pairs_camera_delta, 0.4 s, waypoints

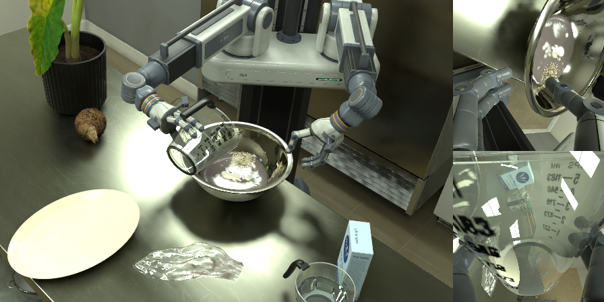R -80 -17 1484, 69 62 -37, 6 -56 -83, 109, tips 0 -63 146, 12 66 148, -12 61 147. L 199 13 1628, -63 56 55, -77 -57 -30, 42, tips 0 30 145, 12 -29 147, -12 -29 147. Camera 1144, 7 -78 -63

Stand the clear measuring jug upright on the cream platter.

R: position x=-56 y=+31 z=-5 rotation rx=+9.1 ry=+15.3 rz=+0.9 grip=-14 thumb thumb_x=+0 thumb_y=+32 thumb_z=+1 index index_x=+0 index_y=-23 index_z=+3 middle middle_x=+0 middle_y=-23 middle_z=+1 | L: position x=+23 y=-20 z=-21 rotation rx=+0.1 ry=+0.1 rz=+0.1 grip=+1 thumb thumb_x=+0 thumb_y=+0 thumb_z=+0 index index_x=+0 index_y=+0 index_z=+0 middle middle_x=+0 middle_y=+0 middle_z=+0
